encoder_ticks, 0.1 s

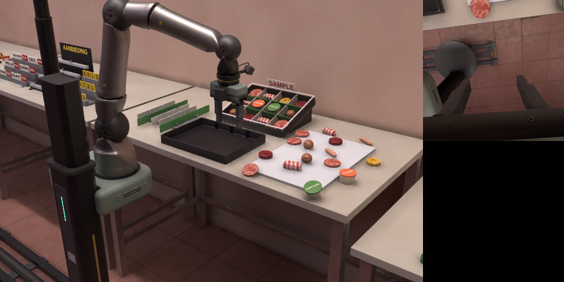R joints 60 5 -9 105 1 70 -68, 199 -389 241, 0 0 -100, 0 -100 0, 69. Torso joints 486. Base. Camera -832 -1302 762, 66 64 -39, 68 -73 -3
2728,2102,1951,3245,2057,2845,1269,69,486,0,0,2048

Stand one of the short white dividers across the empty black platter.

2696,2065,1971,3297,2051,2830,1323,29,486,0,0,2048
